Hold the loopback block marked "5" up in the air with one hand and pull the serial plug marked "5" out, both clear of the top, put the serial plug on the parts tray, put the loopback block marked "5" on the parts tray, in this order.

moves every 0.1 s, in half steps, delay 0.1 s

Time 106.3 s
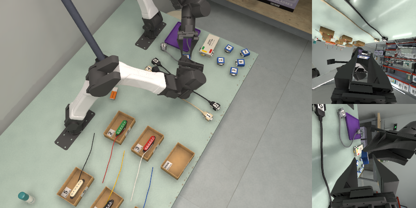C561 R516755438527532591509405530046 L520757445499562422600495495032

R475464426 L527532619523492494500
R477462432 L519530630526494495500
R479468446 L503530630525496499500
R481474460 L489530624523498502500
R487478475 L469530614521498507500
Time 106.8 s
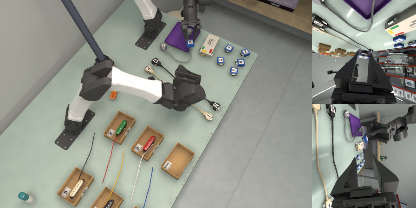C561 R511751423527532591510405530046 L524765473506576435600492499032

L454536604517500510500
L437544586510502514500
L431548567504502513500
L438546544499502511500
L454540527
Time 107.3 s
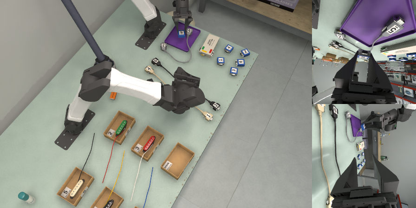C561 R510751421527532591511405530046 L513774494499582442600500499032

L473526516
L486514508501500502500
hold
hold
L496514499
L498526499501502502500
